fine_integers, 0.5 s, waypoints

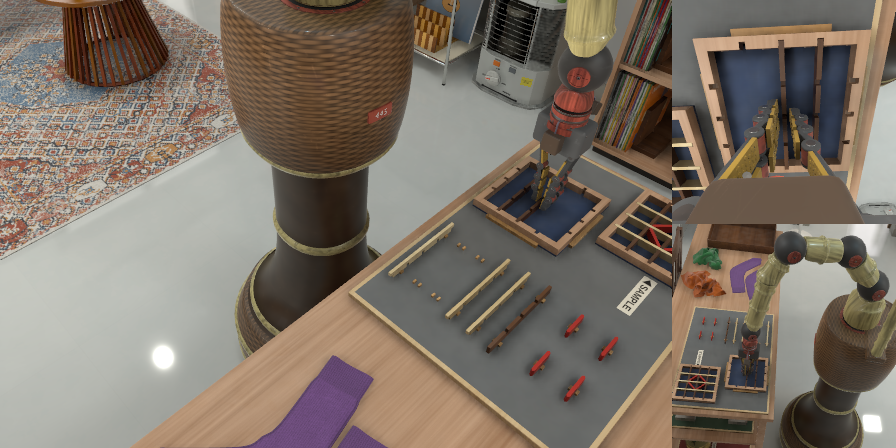R 496 171 45, 1 0 -100, -100 -9 -1, 14. Base. Camera 918 -680 843, -55 44 -71, 63 78 0
49618,17111,4523,-23125,21202,-100,1398,0,0,0

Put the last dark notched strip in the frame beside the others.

53974,9950,7682,-23144,21217,-96,2202,0,3,1
